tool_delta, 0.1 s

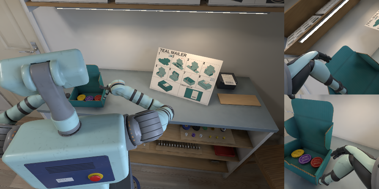R -243 720 730, -58 81 0, 4 4 100, 68, tips 13 -1 105, 18 80 105, 4 79 106. L -404 601 748, 22 69 69, -20 72 -66, 81, tips 13 11 103, 18 -89 104, 3 -90 105. Base. Camera 820, -1 71 71, 100 1 0

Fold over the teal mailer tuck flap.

R505510514498509503500t500501500i500500500m500499500 L527480520517498498500i500500500m500500500 B500500500
